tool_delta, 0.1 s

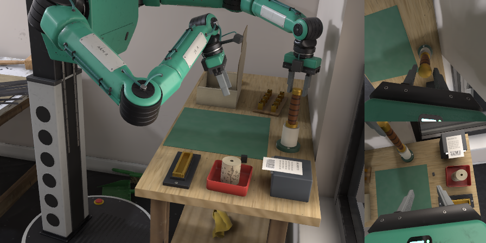R 164 480 1316, 41 91 -7, -17 0 -99, 61. L 409 499 1374, 0 100 0, 79 0 -61, 43. Base. Camera 716, 2 42 91, 100 -4 0

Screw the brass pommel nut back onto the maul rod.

R500500500 L500500500500500443500 B500500500
